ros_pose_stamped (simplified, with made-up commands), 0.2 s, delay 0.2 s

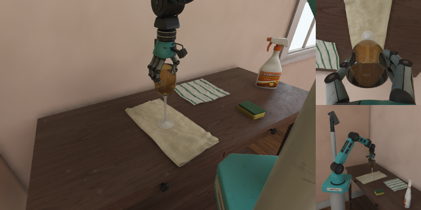R 387 348 218, 6 6 -100, -69 73 0, 71, tips 0 -45 122, 19 37 123, 0 41 123, -19 36 123. Camera -189 307 452, 85 10 -52, 10 -99 -3
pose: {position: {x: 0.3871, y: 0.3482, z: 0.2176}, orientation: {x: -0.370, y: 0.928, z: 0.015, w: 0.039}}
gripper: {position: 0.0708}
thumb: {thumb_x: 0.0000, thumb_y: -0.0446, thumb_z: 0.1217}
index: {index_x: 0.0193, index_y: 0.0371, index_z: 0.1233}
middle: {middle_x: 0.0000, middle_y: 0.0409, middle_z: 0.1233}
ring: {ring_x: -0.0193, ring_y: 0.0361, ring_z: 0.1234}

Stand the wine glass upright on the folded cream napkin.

pose: {position: {x: 0.3865, y: 0.3478, z: 0.2175}, orientation: {x: -0.370, y: 0.928, z: 0.015, w: 0.039}}
gripper: {position: 0.0756}
thumb: {thumb_x: 0.0000, thumb_y: -0.0473, thumb_z: 0.1218}
index: {index_x: 0.0193, index_y: 0.0395, index_z: 0.1235}
middle: {middle_x: 0.0000, middle_y: 0.0436, middle_z: 0.1236}
ring: {ring_x: -0.0193, ring_y: 0.0384, ring_z: 0.1237}
